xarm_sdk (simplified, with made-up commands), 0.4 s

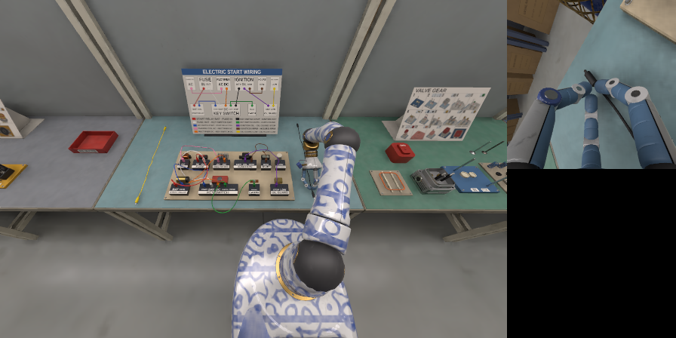R 420 -144 31, -78 -7 -62, 62 5 -78, 8, tips 0 -8 146, 12 7 147, -12 7 147. Base. Head 0 55. Camera 12 151 770, 57 0 -82, 0 -100 0
arm.set_servo_cartesian([419.8, -144.3, 30.9, -128.4, 0.4, 94.8])
arm.set_gripper_position(48)
arm.move_thumb(0.0, -8.3, 146.3)
arm.move_index(11.9, 6.8, 146.5)
arm.move_middle(-12.3, 6.6, 146.6)
base.move(0.0, 0.0, 0.0)
head.move(0.0, 55.0)

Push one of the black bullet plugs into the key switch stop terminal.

arm.set_servo_cartesian([405.0, -147.3, 13.5, -128.5, -0.2, 92.7])
arm.set_gripper_position(47)
arm.move_thumb(0.0, -8.2, 146.3)
arm.move_middle(-12.2, 6.6, 146.6)
base.move(0.0, -0.1, 0.0)
